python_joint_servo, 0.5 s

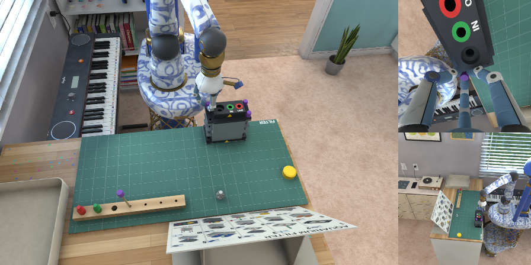R joints -3 -6 21 127 3 59 74, 325 130 161, -2 0 -100, 62 -78 -1, 12, tips 0 -14 146, 11 6 146, -13 8 146. Torso joints 515. Base. Camera 959 6 873, -59 9 -81, 12 99 2
arm.servo_j([-0.055, -0.101, 0.371, 2.224, 0.051, 1.026, 1.300])
arm.gripper.move(0.012)
arm.move_thumb(0.000, -0.014, 0.146)
arm.move_index(0.011, 0.006, 0.146)
arm.move_middle(-0.013, 0.008, 0.146)
torso.move(0.515)
base.move(0.000, 0.000, 0.000)

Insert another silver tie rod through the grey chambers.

arm.servo_j([-0.055, -0.103, 0.371, 2.224, 0.051, 1.027, 1.299])
arm.gripper.move(0.022)
arm.move_thumb(0.000, -0.019, 0.145)
arm.move_index(0.015, 0.008, 0.146)
arm.move_middle(-0.018, 0.010, 0.145)
